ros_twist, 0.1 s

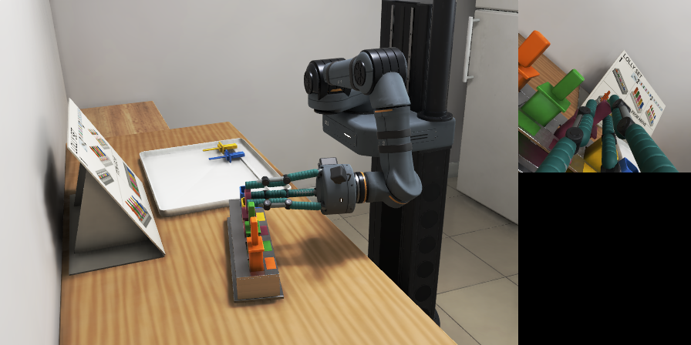R 505 383 134, 97 -23 1, 0 2 100, 25. Base. Camera 771 1317 568, -27 -89 -37, -95 30 -4

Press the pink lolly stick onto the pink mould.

twist: {linear: {x: 0.002, y: -0.002, z: 0.052}, angular: {x: 0.00, y: 0.00, z: 0.00}}
gripper: {position: 0.000}
cmd_vel: {linear: {x: 0.000, y: 0.000}, angular: {z: 0.00}}
